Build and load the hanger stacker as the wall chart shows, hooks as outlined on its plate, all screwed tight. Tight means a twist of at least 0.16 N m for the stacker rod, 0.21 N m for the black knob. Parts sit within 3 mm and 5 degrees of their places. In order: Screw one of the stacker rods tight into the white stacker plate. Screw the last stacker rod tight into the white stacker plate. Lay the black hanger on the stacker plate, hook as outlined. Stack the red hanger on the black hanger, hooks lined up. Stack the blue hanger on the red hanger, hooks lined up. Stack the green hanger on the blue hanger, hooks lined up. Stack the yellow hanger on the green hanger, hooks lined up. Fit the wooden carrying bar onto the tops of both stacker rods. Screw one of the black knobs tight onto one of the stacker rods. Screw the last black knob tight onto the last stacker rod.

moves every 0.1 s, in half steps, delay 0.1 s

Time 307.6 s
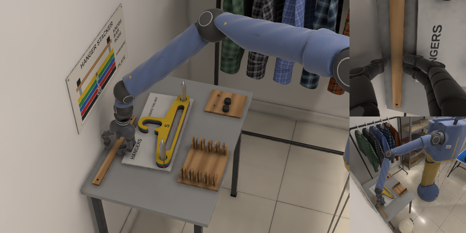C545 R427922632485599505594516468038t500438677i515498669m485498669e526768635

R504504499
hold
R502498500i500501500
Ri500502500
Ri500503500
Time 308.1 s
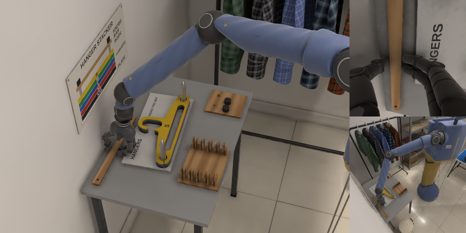C545 R427924631485599505594516468037t500438677i515497669m485498669e526769635

Ri500504501
R504498501i500504502
R504500501i500504503
R504496499i500504504
Ri500504505
R504496501
Ri500503503
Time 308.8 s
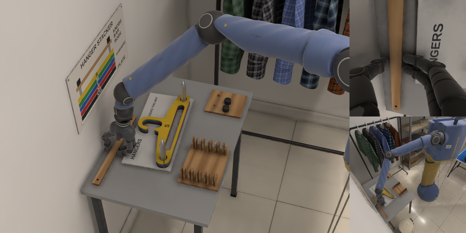C545 R427923631485599505594516468038t500438677i515498670m485498669e526769635

Ri500502501
Ri500501499
Ri500501497
R504496501i500501497
R504492501i500501497
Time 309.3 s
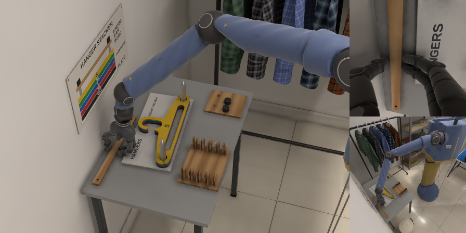C545 R427924631485599505594516468038t500438677i515498668m485498669e526769635

Ri500501499
Ri500500501
Ri500499502
Ri500499502
Rt500506500
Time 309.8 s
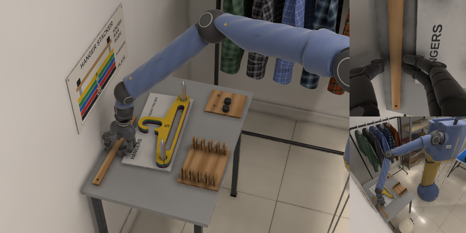C545 R427923632485599505594516468038t500438677i515499668m485498669e526769635

Rt500524500
hold
Rt500522499
Rt500526496i500498499
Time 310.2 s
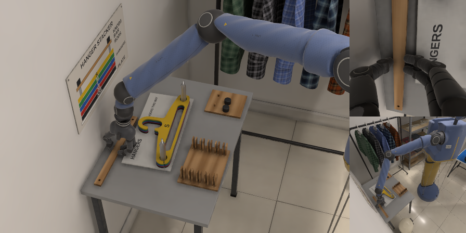C545 R427923632485599505594516468024t500453678i515500670m485500670e526769635

Rt500528493i500496498m500496498
Rt500528493i500492497m500492497
Rt500528492i500487494m500488494
Rt500528492i500485493m500485493
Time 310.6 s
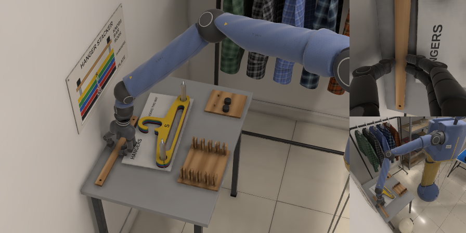C545 R427922632485599505593516468022t500459677i515504671m485503671e526768635

Rt500528492i500484491m500484491
hold
hold
R504494499
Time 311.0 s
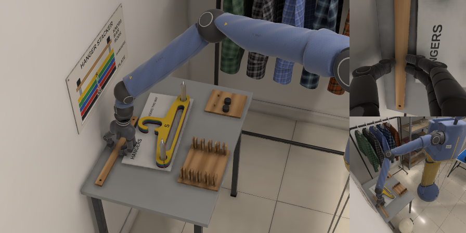C545 R427922632485599505593516468022t500459677i515503671m485502671e526768635

R504486499
R504472501
R508452503
R524428514
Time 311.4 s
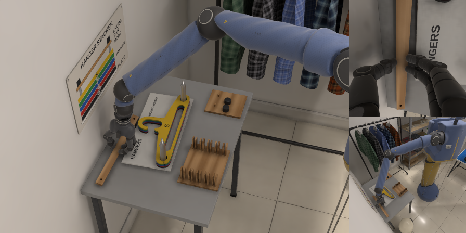C545 R427919632485599505593516468020t500462676i515504673m485504673e527766636

R549416527500498500500
R574420545500496498500
R593430556500496498500
R602434560500496498500
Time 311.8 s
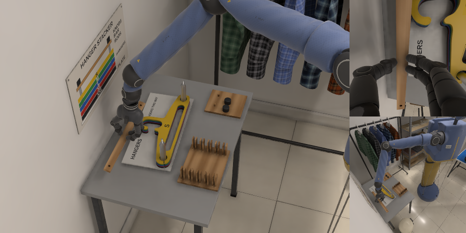C545 R438904639485599506594516470020t500462676i515504673m485504673e530744642

R604436560498494498500
R602438560498494500500e524400503
R604436562498496500500
R601440557498496500500
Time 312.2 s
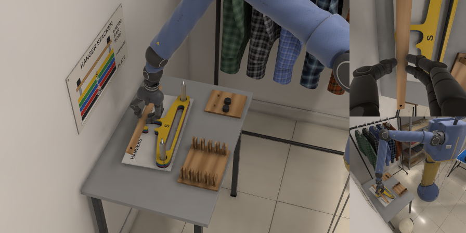C545 R460891651485599505595516474020t500462676i515504673m485504673e534716643

R592446550498494500500
R572462533
R553480514
R528494502
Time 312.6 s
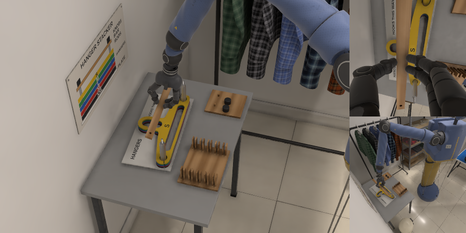C545 R476881660484599504596516476020t500462676i515504673m485504673e540698643

R512498500
hold
hold
hold
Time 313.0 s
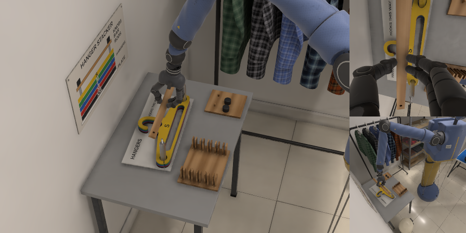C545 R479882660485599504596515476020t500462676i515504673m485504673e540696642

R506496499503500508500
R508498499504500517500
R508500499505500521500
R506500499505500523500
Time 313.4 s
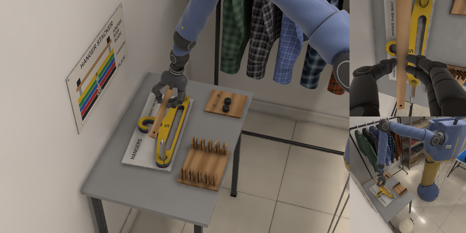C545 R479882660478597505594523476020t500462676i515504673m485504673e541696643

R508500499505500521500
R506500499505500521500
R507502497505500521500
R506502499505500519500
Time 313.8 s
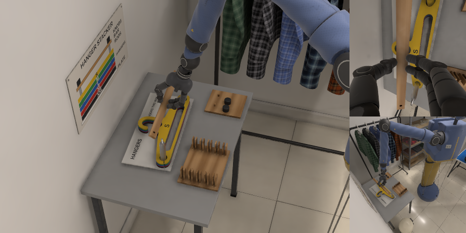C545 R480883660463592509590538478020t500462676i515504673m485504673e543696644

hold
R502496500501500504500
R502496500
hold
